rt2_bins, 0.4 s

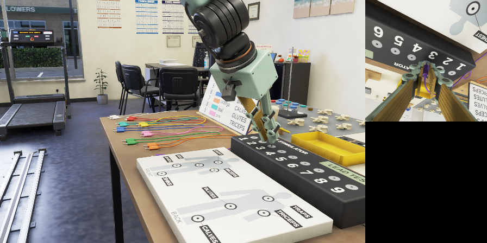R 931 -468 882, 54 20 -82, -35 94 0, 12. Base. Camera 454 -1122 1117, 33 91 -25, 94 -34 0

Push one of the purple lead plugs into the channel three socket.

0 127 128 121 128 128 128 255 128 128 128
